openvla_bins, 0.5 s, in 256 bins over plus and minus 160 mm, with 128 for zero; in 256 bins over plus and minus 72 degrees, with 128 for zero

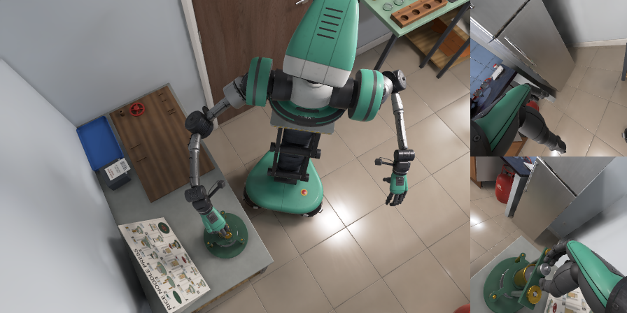R -63 279 1323, 4 38 92, 59 74 -33, 33, tips 15 23 124, 24 71 125, 6 71 125, -10 40 63, -22 39 58. L 710 164 1506, 5 37 93, 1 -93 37, 96, tips 15 12 123, 21 -101 126, 4 -106 126, -13 -107 122, -28 -104 102. Base. Camera 1609, -5 -39 -92

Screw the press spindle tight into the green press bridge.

129 129 130 125 103 67 50 128 133 128 128 120 128 128 120 128 128 128 131 128 128 129 128 128 128 128 128 128 255 128 128 128 128 128 128 128 128 128 128 128 128 128 128 128 128 128 128
